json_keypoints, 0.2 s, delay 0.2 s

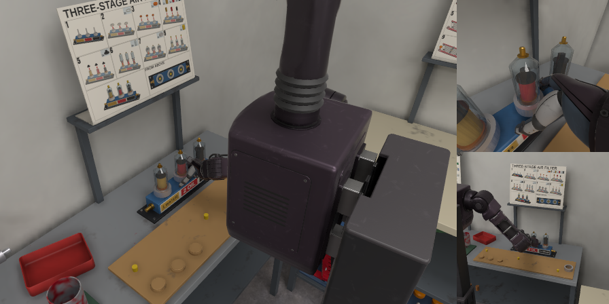R 530 -327 72, 61 31 -73, 45 -89 0, 73, tips 13 -2 104, 20 84 105, 5 83 105, -8 34 56, -18 33 50. Base. Camera -91 410 852, 42 -70 -58, -85 -53 2
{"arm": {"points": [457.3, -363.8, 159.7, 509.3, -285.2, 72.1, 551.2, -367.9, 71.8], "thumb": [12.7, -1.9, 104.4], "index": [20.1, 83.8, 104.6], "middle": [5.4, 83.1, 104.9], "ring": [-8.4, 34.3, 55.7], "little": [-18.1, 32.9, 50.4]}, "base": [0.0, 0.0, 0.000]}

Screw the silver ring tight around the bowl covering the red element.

{"arm": {"points": [422.0, -356.5, 159.6, 477.7, -285.5, 72.1, 512.0, -352.8, 71.8], "thumb": [12.5, -2.5, 104.4], "index": [19.7, 75.6, 106.4], "middle": [5.4, 78.5, 105.5], "ring": [-8.4, 34.5, 55.1], "little": [-17.9, 32.9, 50.5]}, "base": [0.0, 0.1, 0.000]}
